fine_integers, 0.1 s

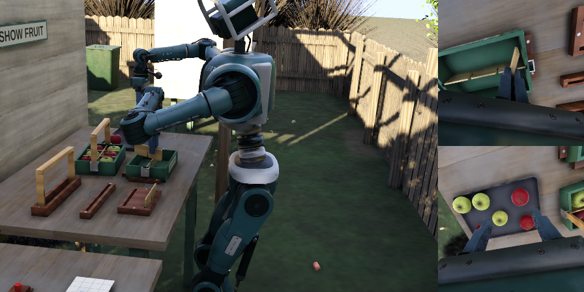R 433 -405 197, -1 0 -100, 12 99 0, 72. L 326 -24 111, 0 1 -100, 54 84 1, 3. Base. Camera 90 1670 685, 0 -95 -31, -100 -1 5
43281,-40451,19715,-1808,-31273,6,7200,32600,-2361,11085,8854,30141,150,299,0,0,0

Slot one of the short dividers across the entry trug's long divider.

43278,-40457,19727,-1808,-31274,-10,7200,31718,-7471,11419,5382,30934,6,0,-4,4,0
